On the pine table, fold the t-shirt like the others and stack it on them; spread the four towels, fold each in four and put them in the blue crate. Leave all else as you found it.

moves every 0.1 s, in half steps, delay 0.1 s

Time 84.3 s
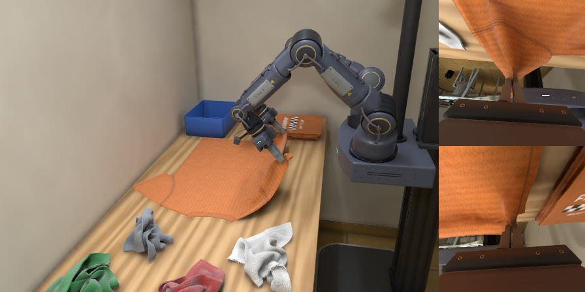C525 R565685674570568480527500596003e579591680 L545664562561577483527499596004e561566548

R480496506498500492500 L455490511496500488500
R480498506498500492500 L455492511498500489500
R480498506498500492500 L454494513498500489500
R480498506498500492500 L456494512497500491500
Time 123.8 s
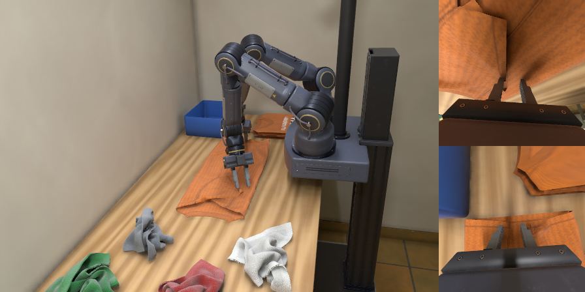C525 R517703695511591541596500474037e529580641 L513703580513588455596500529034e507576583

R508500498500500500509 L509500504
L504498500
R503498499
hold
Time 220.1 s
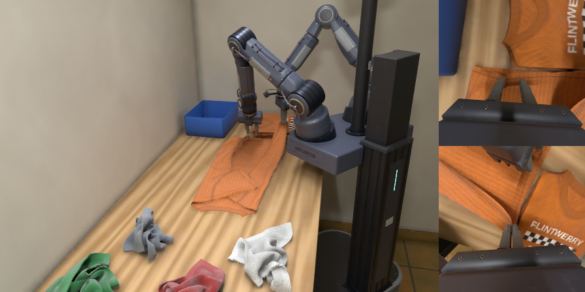C525 R568682693500600500476500597003e615560695 L529691698510593536596500472034e518570636

L479456477494488498500
L478456474492486497500
L475458472492484497500
L473460471492482497500
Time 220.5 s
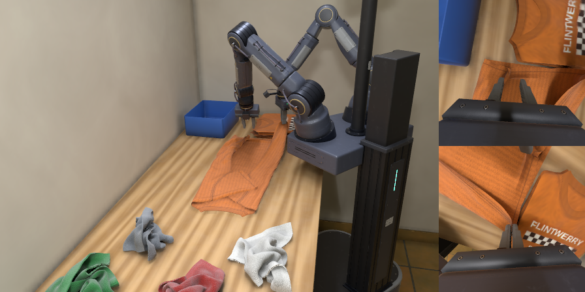C525 R568682693500600500476500597003e615560695 L525684694509594533598498480034e519564628

L475462469492482497500
L473464468492482497500
L471466467492484497500
L471468467492484497500
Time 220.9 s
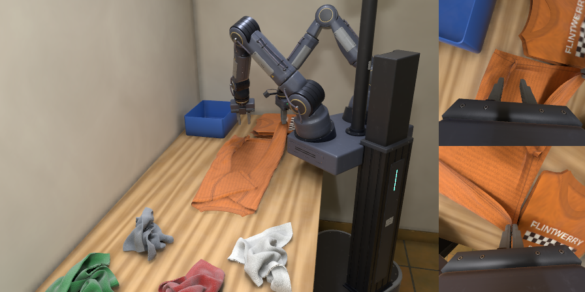C525 R568682693500600500476500597003e615560695 L519676688507595529600495493034e521559620

L469470466492484497500
L468472465492484497500
L466474464492486497500e503490469
L469476463492486497500e501492472
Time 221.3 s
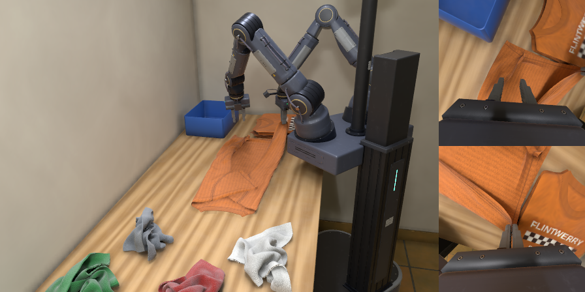C525 R568682693500600500476500597003e615560695 L512670680506597524600493505034e523556614

L467478462494484498500
L467480462494484498500
L466482461494486498500
L469484466494488498500
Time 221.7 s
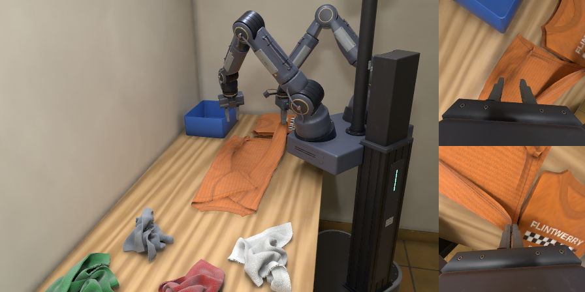C525 R568682693500600500476500597003e614560695 L503666672505598520598492517034e524554608

L476488470494490498500
L482492476496492500500
L487494482
L495496492497498501500
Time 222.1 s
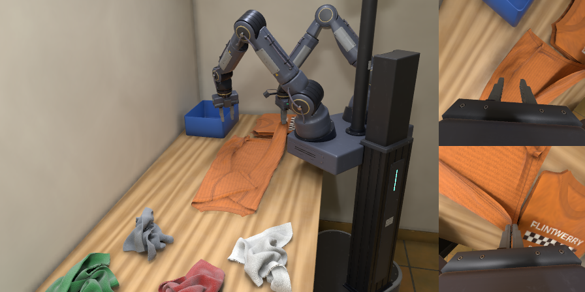C525 R568682693500600500476500597003e614560695 L499664667505598517597491523034e525553606

hold
L503498499
hold
hold
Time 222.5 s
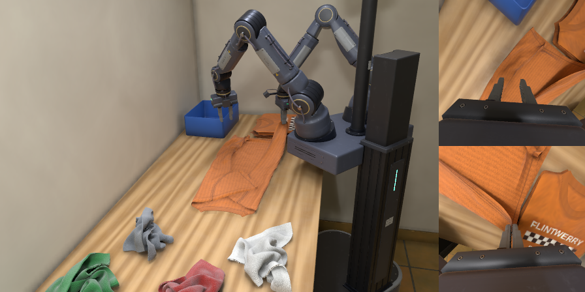C525 R568682693500600500476500597003e614560695 L498664667505599516597492523034e525553606

hold
R494500501500498500500
R485502505500496500500
R474506507500494500500
R467510510500492500500
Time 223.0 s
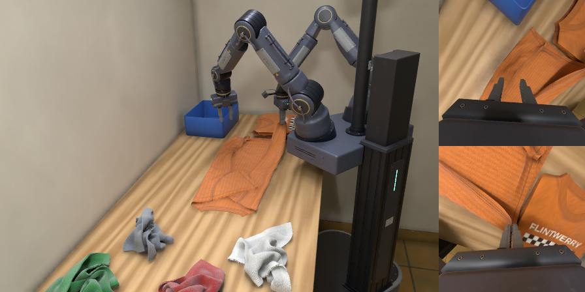C525 R565683694500600500473500596003e613562696 L498664667505599516597492523034e525553606

R462512511500490500500
R459516512499488502500
R459522512499488502500
R464528512502488501500
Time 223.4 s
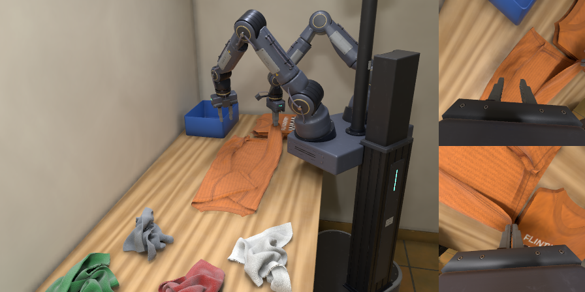C525 R556686697500600499466501594003e608568699 L498664667505599516597492523034e525553606

R467532510500488500500
R469534508496488500500
R473536509488488497500
R478538508481488493500
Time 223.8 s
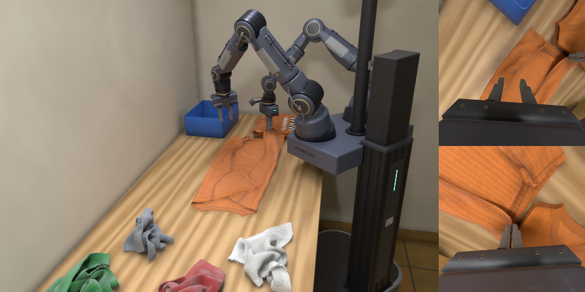C525 R549694699502600496458504591003e602578703 L498664667505599516597492523034e525553606

R484536506480490490500
R490530505482492491500
R493522503487494494500
R497516501491494496500
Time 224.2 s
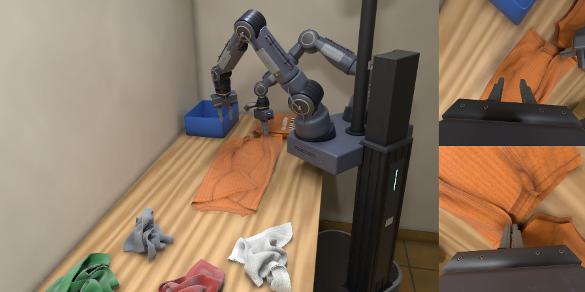C525 R546700700509598484453518587003e600590709 L498664667505599516597492523034e525553606

R500508500
hold
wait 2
L502498482499502502503
R503498499500500500510 L499498464496504502508
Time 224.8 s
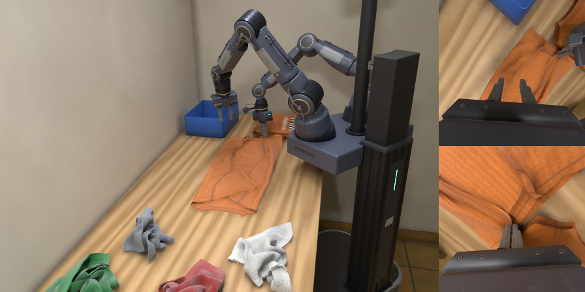C525 R546701700510598482452520585003e599592710 L498664666505599516597492523034e525553606

R503498499500500500505 L499498442493508503500
R504498498500500500507 L498498430491510503508
L497498415488512504500
R504498498500500500494 L496498407488512504507
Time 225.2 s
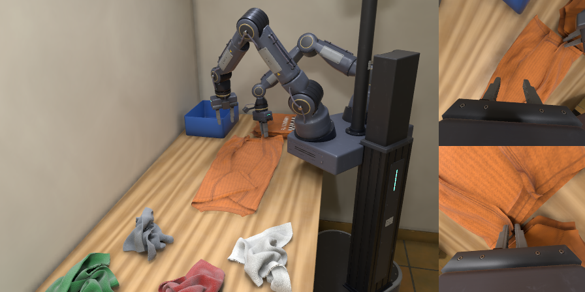C525 R546701700510598482452521585013e599592710 L498664654503599511598495518051e529550600

R501498498500500500494 L497498405488512504500
R501498498500500500505 L498498406488512504506
R501498498 L497500405490514505500
R502496497 L497500405493514503505
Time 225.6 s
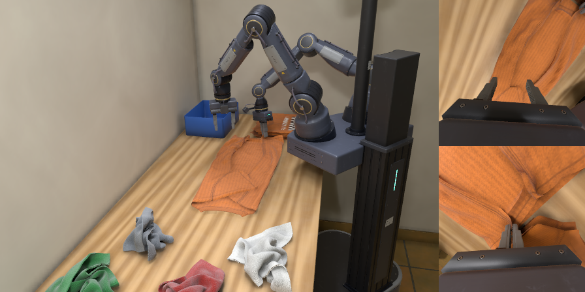C525 R546701700510598482452521585003e599592709 L496664633501600502600499508064e534547594

R501494498 L498504406496512502500
R499494497 L499508409497512501504
R498492499 L499512409500512500500
R498490499 L501514410500510500505
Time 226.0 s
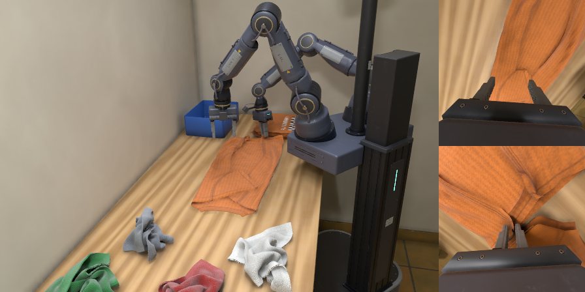C525 R546700699510598482452521585014e599592709 L495665616500600500600500500073e538546589

R498488499 L499518409500510500500
R498488499 L500518412499512502505
R497486498 L498522411499512502500
R497484498 L500524412500512500506
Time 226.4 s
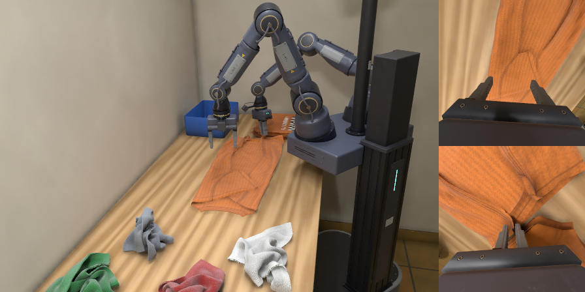C525 R545698699510598482452521585014e599591709 L495669597500600500600500492083e538546586

R499480497 L498528411498514499500
R499478497500502500504 L499528416500514500500
R502476497502508504500 L500528422499512502500
R504474498506514509507 L498528430499510502504
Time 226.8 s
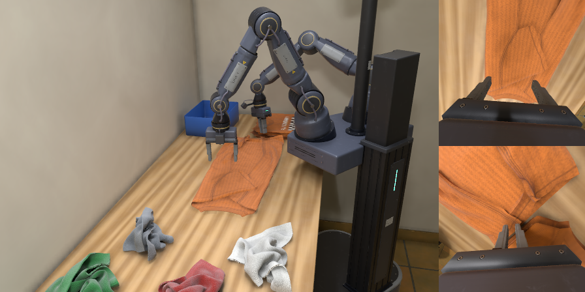C525 R544695698510598482453520586014e600587708 L494676580500600501599500483089e534550582

R511468498510520511500 L498528437500508500500
R516462494513524513503 L497530441500506500500
R525454490512528515500 L500532445500506500500
R533448490512528515503 L499532450
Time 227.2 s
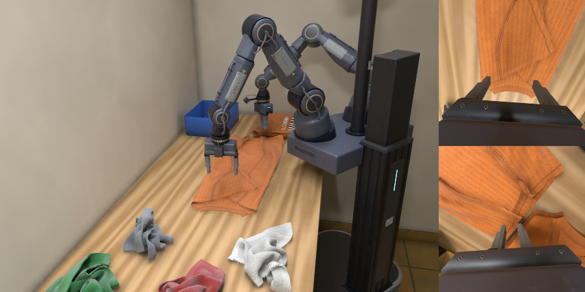C525 R546688698499599489465510593024e606575704 L493682567500600501598500478093e528555577

R538444489512526515500 L500534452499504502500
R541440488513526513500 L499536457499506502503
R538444489510522511500 L498532466
R535450489508520510503 L498528473500504500500
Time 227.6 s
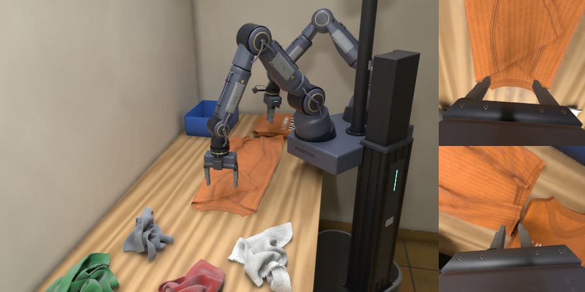C525 R554675695487599500485498599027e615560696 L492690557500600500597500474093e524561571

R529460492507514507500 L500522481
R522470495506510506500 L500516486
R513484499503506502500
hold
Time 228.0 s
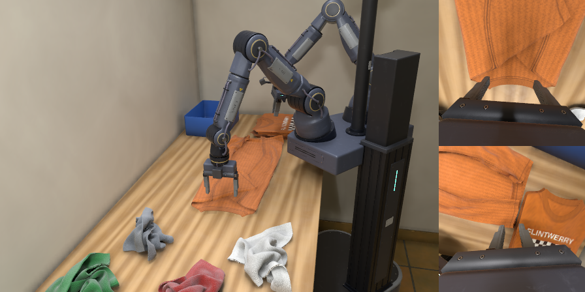C525 R558669694483598504493494600030e621553690 L492694554500600500596500473096e522565568

R503500499
L503498499
hold
hold
L504504498500502500500
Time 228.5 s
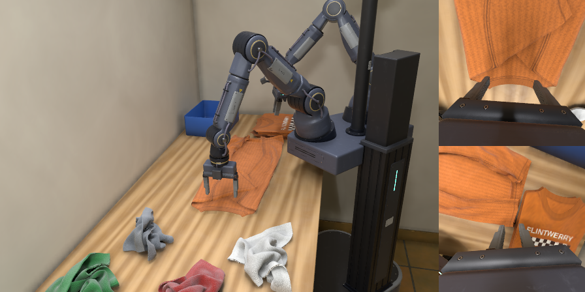C525 R558669694483599505494494600030e621553690 L492694554500600500596500473096e522564568

L505508496
L505514492
L506516490
L506522490
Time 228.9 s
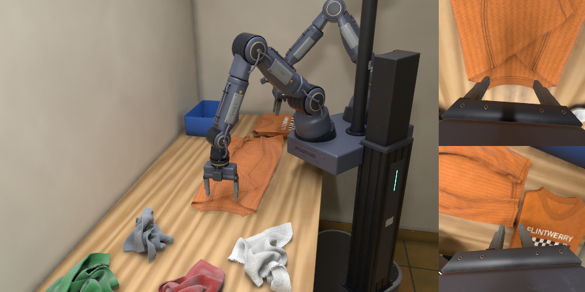C525 R558669694484599505494494600030e621553690 L492696553500600500596500472096e521567567

L505526492
L504526493
L505526496
L504522498
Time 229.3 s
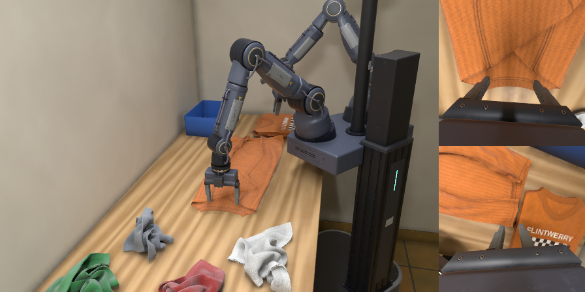C525 R558669694484599505494494600030e621553690 L493702551500600500596500472096e518571564

L503520499
L503514499
L503510499
L503504499
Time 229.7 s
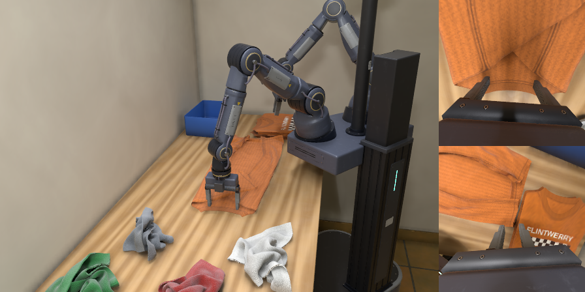C525 R558669694483599505494494600030e621553690 L493706551500600500596500472095e517573563

L503504499
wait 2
L500504496
L499504490
L497504482
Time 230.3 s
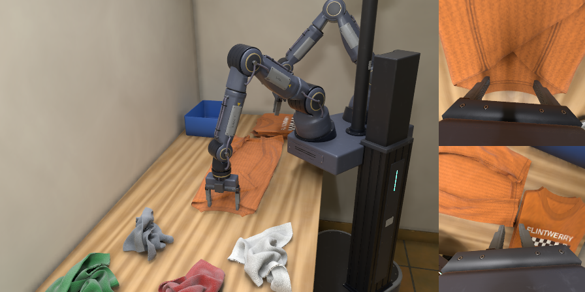C525 R558669694484599505494494600030e621553690 L493706551500600501596500472095e517574563

L497504479
L496504476
L496504473
L495504471
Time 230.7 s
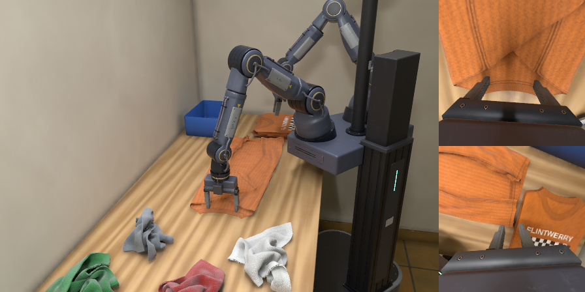C525 R558669694484599505494494600030e620553690 L491706547500600501596500472096e518575561

L495504471
L494504472
L494504472
L495504475
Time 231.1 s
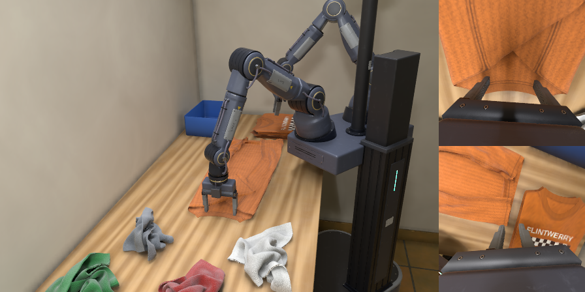C525 R558669694484599505494494600030e620553690 L490706542500600501596500472096e518576558

L496504476
L499504483
L500504488
hold
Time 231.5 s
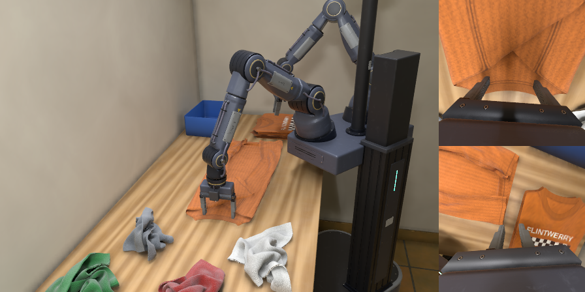C525 R558669694484599505494494600030e620553690 L489706538500600501596500472096e519577557

hold
hold
L501486498497498501494
L501466498497498501490
L502442504500500500490
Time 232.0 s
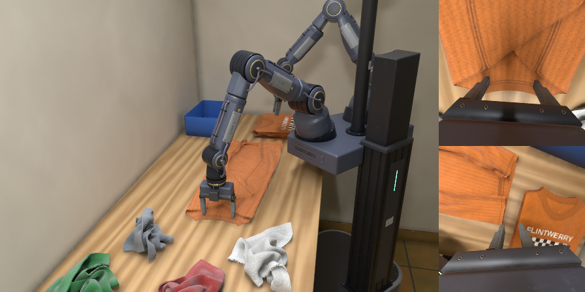C525 R558669694484599505494494600030e621553690 L488704537500600500596500473096e519575558

L502426511502498501477
L500418519502486504500
L502420530502472504480
L501420546504466505500
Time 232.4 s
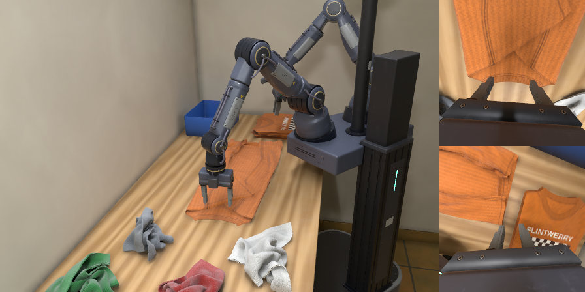C525 R558669694484599505494494600030e621553690 L488690540498600501598502479067e526563564

L503424559506466506494
L503432569506468506500
L505438577504470505494
L506448583504472505500
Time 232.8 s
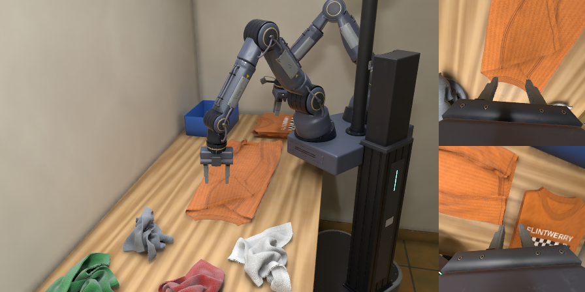C525 R558669694484599505494494600030e621553690 L488675553494600503600506503054e534552575

L507454585504472505495
L507462590505474503500
L508468591503476502496
L508472595503478502500
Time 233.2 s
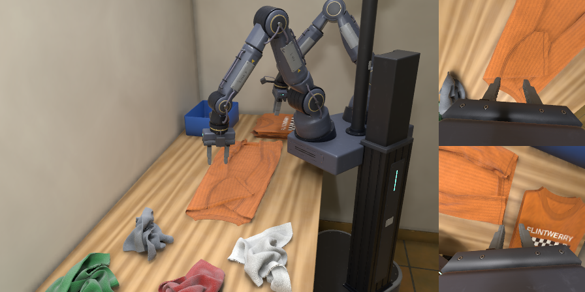C525 R558669694484599505494494600030e621553690 L489666571490599504597509522045e543545582

L507478593502478504497
L507484585502480504500
L507490571503484502500
L506492554503488502500
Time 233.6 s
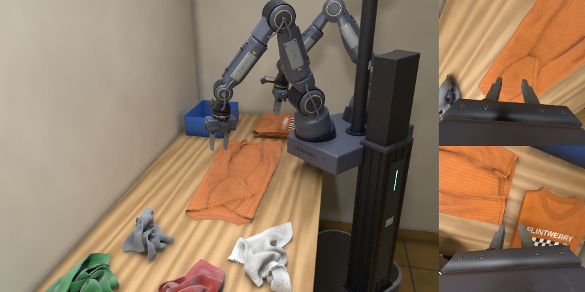C525 R558669694484599505494494600030e621553690 L491662591488599503592510537042e547543585

L507496538502492501500
L505498522502496501500
hold
hold
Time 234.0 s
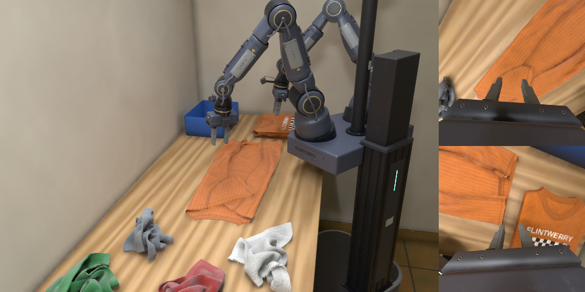C525 R558669694484599505494494600030e621553690 L491661596487599504591511541042e548543585

hold
B497502498
B487507493
B472515486
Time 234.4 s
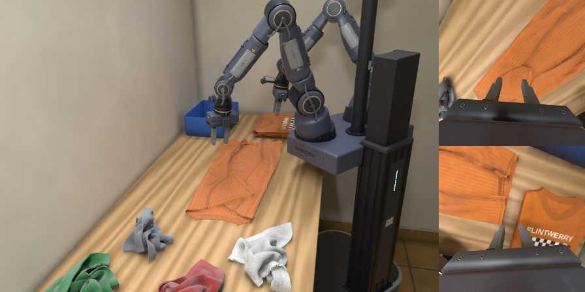C525 R559669693484599505494494600030e621553688 L491662596487599504591510540042e548543584

B459522480
B451526476
B449527476
B451526476
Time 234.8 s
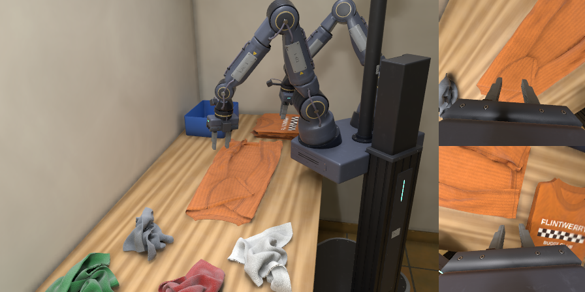C525 R567669673484598506501494600030e628553667 L492661580487599505594510534042e548543568

B460522480
B472515486
B487507494
hold
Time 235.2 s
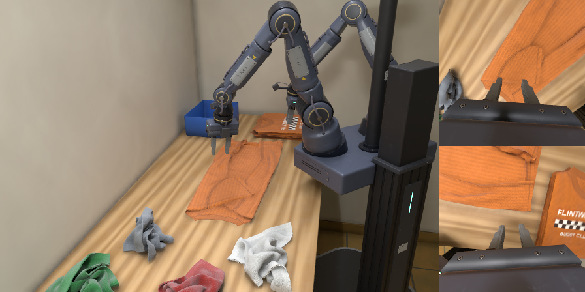C525 R569669663484598507505494600030e631553653 L492662573487599506595510530042e547543557

hold
hold
hold
hold
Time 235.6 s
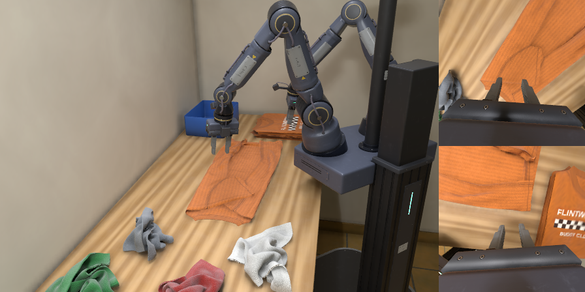C525 R569669664484599507505494600030e631553654 L492662574487599505595510530042e547543557

hold
hold
R503498502 L505498518500496500500
R501498506500502500500 L504498538502492501497
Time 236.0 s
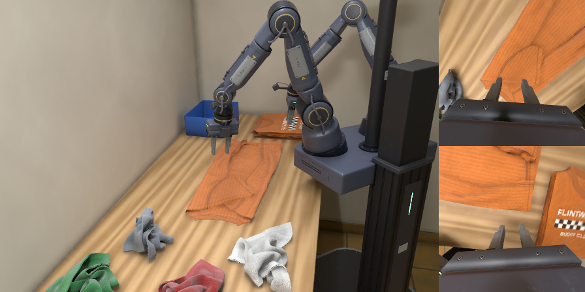C525 R569669664484599507505494600030e631553654 L492662575487599505594510531042e547543557

R501500510499504502500 L506498561502490501500
R500502514499504502500 L508500576502486501500
R499502516499504502500 L509500589503484499500
R498502518499504502500 L507500600504482500500
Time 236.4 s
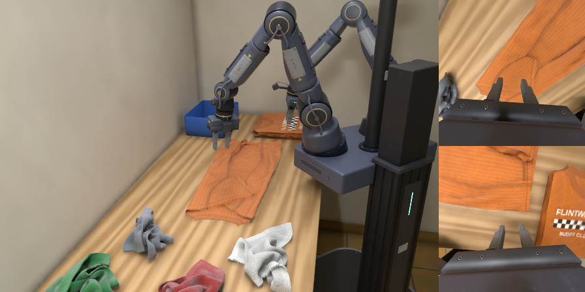C525 R569669667484598506507495600030e631554655 L493662590487599505591510540039e543544559

R498504518497504501500 L508500603504480500500
R498506518498506499500 L511502605503480502500
R496506517500506500500 L512504603502480501500
R495508516499506502500 L511504602503478499500
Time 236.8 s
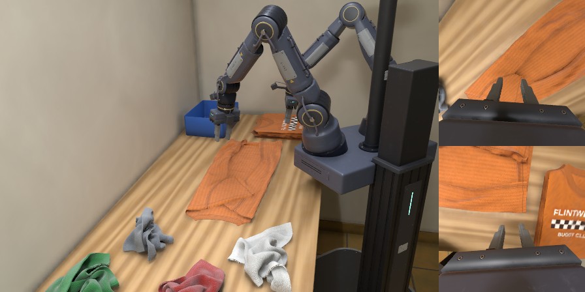C525 R568671671484599506511496599030e630556657 L494663612485599505585510552039e534547565

R495510516499506502500 L512504600504478500500
R495510516499506502500 L514506600504480500497
R496510514499504502500 L516506601504480500497
R493512515497504501500 L516508601504478500500
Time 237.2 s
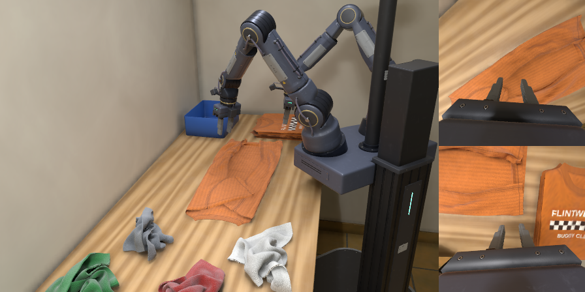C525 R566673674483598505515497599030e628558660 L497664633485599505576508564039e527552577

R491512513497506501500 L517508599503478502500
R491514513499506502500 L519510600503478502500e479532574
R491516511497506501500 L520512598502476501500
R489518510494506501500 L518518597502474501500
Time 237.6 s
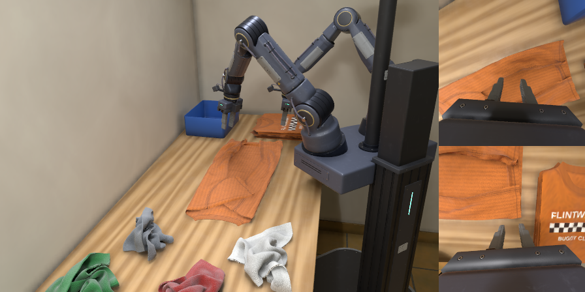C525 R564676677483598504519499598030e626561662 L500666653483599504565508576036e523558592

R489522510493506503500 L521528597501474503500
R491526511493506503500 L522538592498474503500
R488530507492504502500 L521546585498476503497
R487532506492504502500 L518554583498476503500
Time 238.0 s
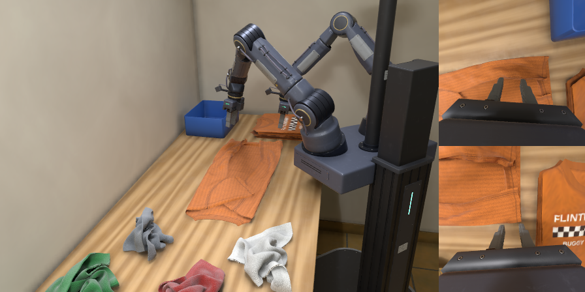C525 R561682679482598500523504597030e624567667 L504674672481598499550510586036e524568611

R486534507492504502500 L519558581501476503500
R488534507493506503500 L519558574501476503500
R490532505493504503500 L520556565499480502500
R491528503495504504500 L516548556499482502500
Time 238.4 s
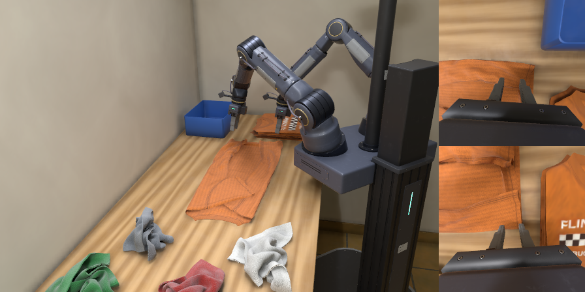C525 R558689681481598495526510596030e621574671 L508686688481598495534512593033e528582628

R493520503496502502500 L512536541501486503500
R494512501497502501500 L509524527501492503500
R498506499 L506512513500496500500
R501502498
